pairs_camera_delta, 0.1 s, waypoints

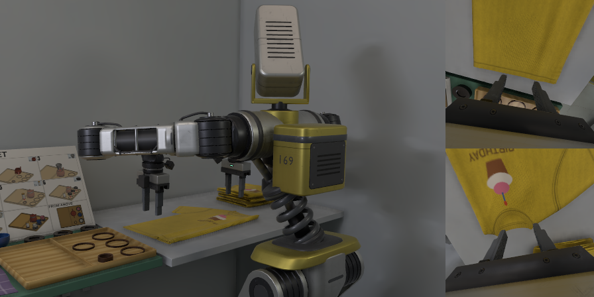R 45 167 1680, -4 99 14, -72 -13 69, 55. L -224 193 1407, -4 99 14, 71 13 -69, 55. Base. Camera 432, 1 -99 -11

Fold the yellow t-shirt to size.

R: position x=-31 y=+11 z=+33 rotation rx=+1.0 ry=+0.0 rz=+0.9 | L: position x=-32 y=+11 z=+32 rotation rx=-0.6 ry=+0.0 rz=-0.6 | base forward=+0 left=+0 turn_left=+0.0
